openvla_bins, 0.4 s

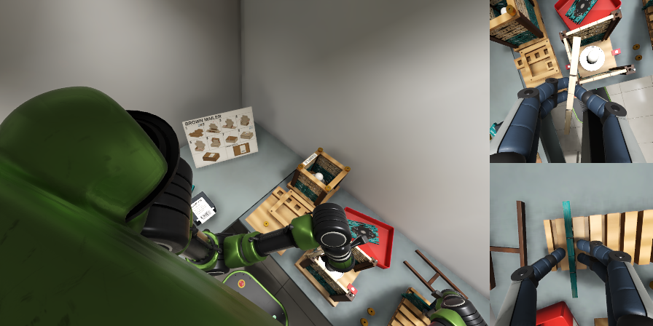R 692 546 734, 14 69 71, -75 54 -38, 17, tips 0 -18 146, 12 16 147, -12 16 147. L 263 270 619, 22 32 92, 34 86 -38, 2, tips 0 10 144, 12 -9 146, -12 -9 146. Base. Camera 993, 0 -58 -82

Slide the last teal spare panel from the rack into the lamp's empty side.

128 128 128 128 128 128 35 128 129 127 128 128 128 128 128 128 128 128 128 128 128 128 0 128 128 128 128 128 127 128 128 127 128 128 128
